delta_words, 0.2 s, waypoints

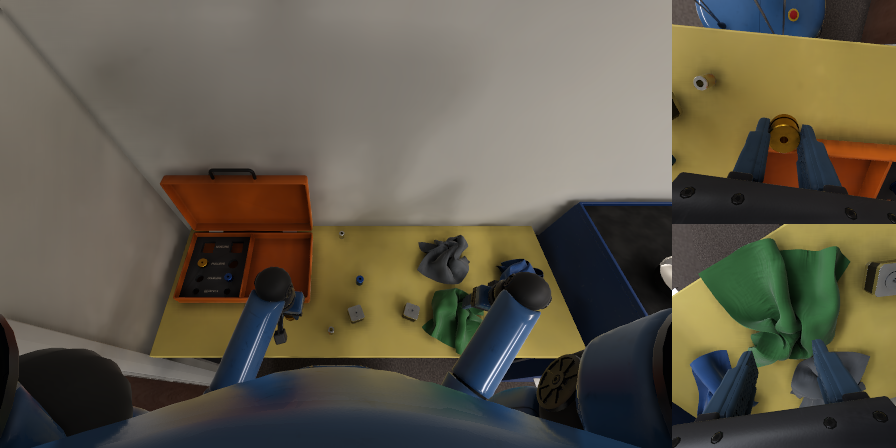R 387 755 217, 4 99 14, -96 0 29, 58. L -129 784 209, 1 100 0, -100 1 10, 31. Base. Head 0 57. Camera 887, 0 84 54, 100 0 0

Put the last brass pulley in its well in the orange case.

R right 0 tipaway 0 L left 56 up 8 away 47 tipaway 0 close 5 B500500500
